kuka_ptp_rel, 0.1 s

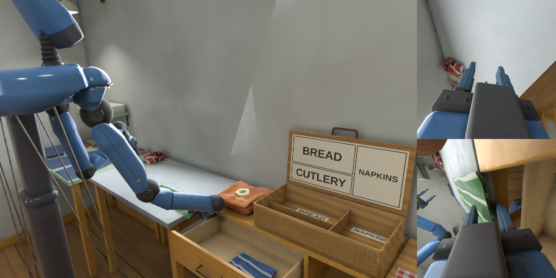R joints 25 17 56 56 -96 -28, 495 -207 800, 11 86 -50, 0 -50 -86, 44. L joints 18 7 120 -1 -102 -108, 508 357 981, 39 15 -91, -92 3 -39, 49. Torso joints 714. Base. Camera -356 -1269 1547, 66 71 -27, 72 -69 -7

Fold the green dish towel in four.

R: PTP_REL {A1 0.20, A2 -0.05, A3 0.64, A4 -0.09, A5 -0.49, A6 0.44}
R: GRIP(20.7)
L: PTP_REL {A1 -0.01, A2 0.06, A3 -0.12, A4 -0.01, A5 0.03, A6 0.01}
